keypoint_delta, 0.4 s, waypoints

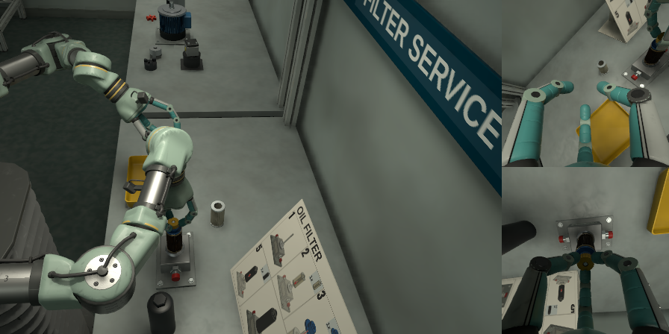R -114 769 606, -1 100 0, 45 1 89, 20, tips 0 -17 145, 15 10 146, -16 9 146. L -154 676 822, 75 64 -15, -19 0 -98, 41, tips 0 29 146, 25 -15 146, -25 -15 146. Base. Camera 931, 7 68 73, 100 -10 0

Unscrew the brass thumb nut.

R500499499533501515469501485t500514493i482487489m519489489 L500500500499500496500500505i500500500m500500500 B500500500
